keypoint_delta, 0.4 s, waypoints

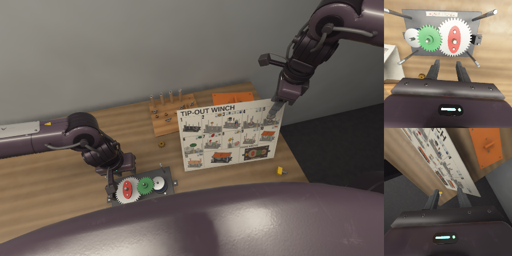R 268 440 340, 0 100 0, 36 0 93, 44. L -242 626 171, 0 100 1, -98 0 -18, 41. Base. Head -10 60. Camera 1614, 0 87 50, 100 0 0

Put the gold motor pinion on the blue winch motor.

R501501502500500499500500499 L560534637492499510508500488 B500500500
